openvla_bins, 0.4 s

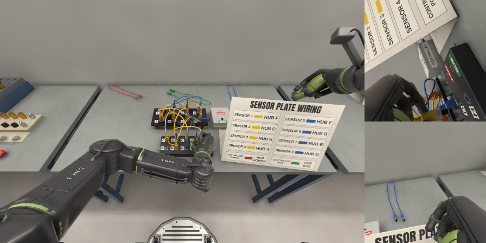R 355 -88 450, -36 37 86, 64 -57 51, 11, tips 18 29 107, 17 66 108, 7 44 74, -10 40 66, -21 39 59. L 63 76 627, -46 -31 83, -87 37 -33, 2, tips 18 -34 106, 19 -57 108, 7 -45 63, -10 -44 55, -22 -42 51. Base. Head 0 48. Camera 619, 0 -67 -74

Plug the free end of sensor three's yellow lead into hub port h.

128 128 128 128 128 128 30 128 128 128 128 128 128 128 128 128 128 128 128 128 128 128 132 142 144 128 128 128 0 128 128 128 128 128 128 128 128 128 128 128 128 128 128 128 128 128 128 128 128
